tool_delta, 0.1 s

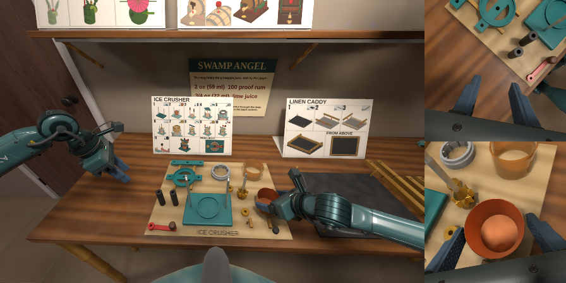R 203 485 300, -32 74 59, 88 0 48, 89. L -277 370 321, 30 94 16, 47 0 -88, 42. Base. Camera 550, 0 61 80, 100 0 0

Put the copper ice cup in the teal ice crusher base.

R500500500500500500465 B500500500
